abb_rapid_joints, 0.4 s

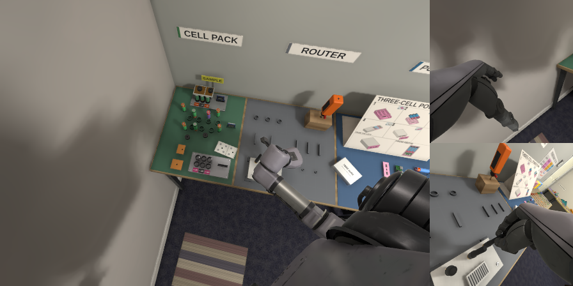R joints -26 7 106 -27 -95 116, 201 -414 128, 1 0 -100, -37 -93 -1, 2, tips 15 38 124, 21 56 125, 5 53 125, -12 43 55, -28 40 51. L joints -63 8 141 -16 -35 49, 196 293 269, 22 -20 -96, -89 -45 -11, 96, tips 15 12 123, 26 -105 124, 5 -106 125, -16 -106 122, -40 -102 103. Torso joints 675. Base. Camera 202 -37 960, 27 -24 -93, -66 -75 0
T_ROB_R: MoveAbsJ [-26.3,7.4,105.8,-26.7,-94.5,115.8], vmax, fine, tool0;
T_ROB_R: g_MoveTo 1.8;
T_ROB_R: Set_thumb [15.2,37.6,123.8];
T_ROB_R: Set_index [21.2,56.0,124.8];
T_ROB_R: Set_middle [5.0,52.7,124.9];
T_ROB_R: Set_ring [-11.8,42.9,55.2];
T_ROB_R: Set_little [-27.7,39.8,50.9];
T_ROB_L: MoveAbsJ [-63.1,7.8,141.2,-15.6,-34.6,49.1], vmax, fine, tool0;
T_ROB_L: g_MoveTo 96.0;
T_ROB_L: Set_thumb [15.0,12.0,123.1];
T_ROB_L: Set_index [25.9,-105.4,124.4];
T_ROB_L: Set_middle [5.0,-106.2,125.3];
T_ROB_L: Set_ring [-16.1,-106.3,121.7];
T_ROB_L: Set_little [-39.7,-102.0,103.2];
Set_torso [674.9];
Set_base [0.0,0.0,0.0];

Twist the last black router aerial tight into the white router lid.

T_ROB_R: MoveAbsJ [-22.5,8.1,103.9,-22.5,-102.8,124.5], vmax, fine, tool0;
T_ROB_R: g_MoveTo 4.3;
T_ROB_R: Set_thumb [15.3,36.3,124.1];
T_ROB_R: Set_index [21.2,57.0,124.8];
T_ROB_R: Set_middle [5.0,53.7,124.9];
T_ROB_R: Set_ring [-11.7,42.9,55.2];
T_ROB_R: Set_little [-27.5,39.9,50.8];
T_ROB_L: MoveAbsJ [-63.2,8.0,141.2,-15.6,-34.6,49.3], vmax, fine, tool0;
Set_base [-0.1,0.0,0.0];
